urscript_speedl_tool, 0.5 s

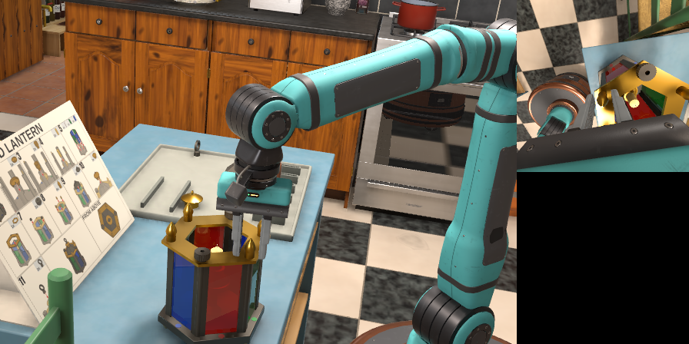R 33 543 950, 1 100 0, -99 1 11, 30. Camera 731, 3 39 92, 100 -8 0

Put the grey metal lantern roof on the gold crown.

speedl(in_tool([0.000, -0.001, -0.020, 0.00, 0.00, 0.00]), a=5)
rq_move(185)
